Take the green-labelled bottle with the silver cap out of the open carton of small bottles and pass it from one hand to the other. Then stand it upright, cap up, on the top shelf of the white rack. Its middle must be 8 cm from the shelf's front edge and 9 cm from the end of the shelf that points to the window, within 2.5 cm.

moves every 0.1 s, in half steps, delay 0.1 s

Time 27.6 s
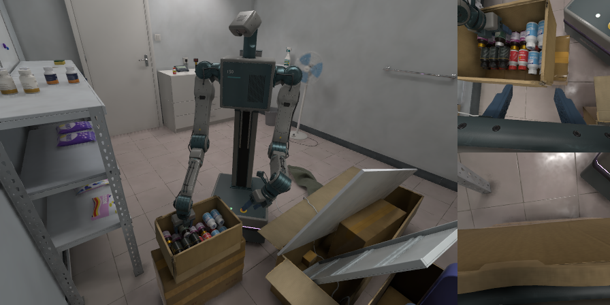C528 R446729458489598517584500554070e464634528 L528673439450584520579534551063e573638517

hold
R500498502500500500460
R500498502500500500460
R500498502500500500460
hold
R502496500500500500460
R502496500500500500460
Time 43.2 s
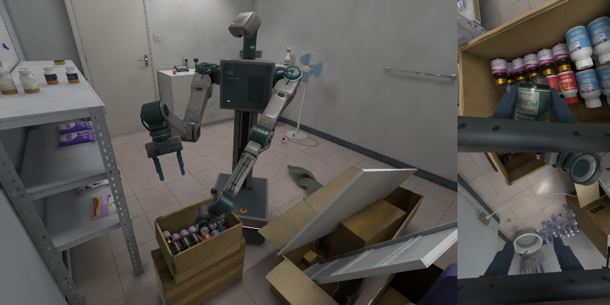C528 R456606403525591468595482524060e455602496 L471693438450582529587545521046e541602489

L478410449474530530500e502466478
L483412448472528530500e505478485
L487412447469526527500e507484483
L489414445467524525500e508488489
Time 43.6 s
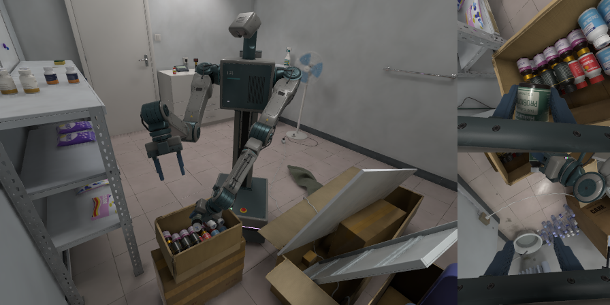C528 R456606403525591468595482524060e455603496 L467679429442577526580560499046e541599486

L493418446465522524500e508488487
L495420448465522524500e510494490
L497420449463520524500e510496492
L498422451462520522500e509500494
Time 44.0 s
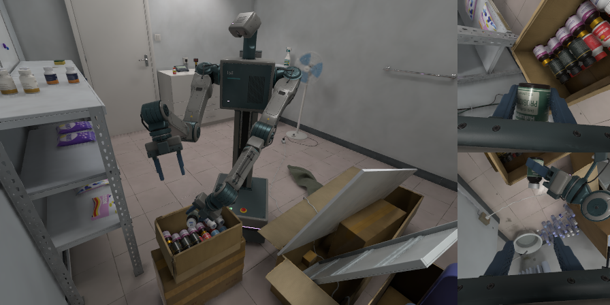C528 R456606403525591468595482524060e455603496 L465666419435573520569568476046e543598485

L498422453460518519500
L497422457460518519500
L495420459460518519500
L490416464460518519500
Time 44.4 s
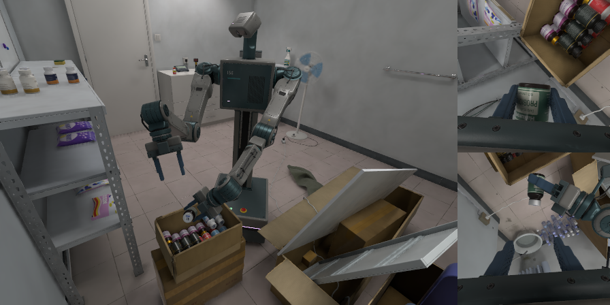C528 R456606403525591468595482524060e455603496 L464653410427568510556567451046e544600485

L487414467458516517500
L484412473458516517500
L481410478458516517500
L478410484460516517500
